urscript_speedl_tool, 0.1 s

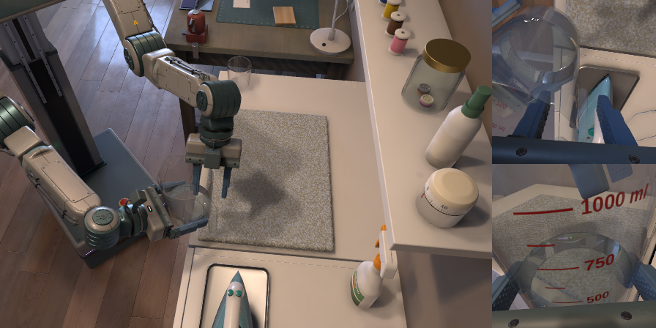R -104 823 496, 82 30 48, 50 1 -86, 107. L -54 742 482, -9 90 -42, 100 7 -7, 50. Camera 929, 3 80 60, 100 -3 0

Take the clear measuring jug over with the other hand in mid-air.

speedl(in_tool([0.000, 0.000, 0.000, 0.00, 0.00, 0.00]), a=5) # right
rq_move(29) # right
speedl(in_tool([0.002, 0.001, -0.081, 0.00, 0.00, 0.00]), a=5) # left
rq_move(139) # left
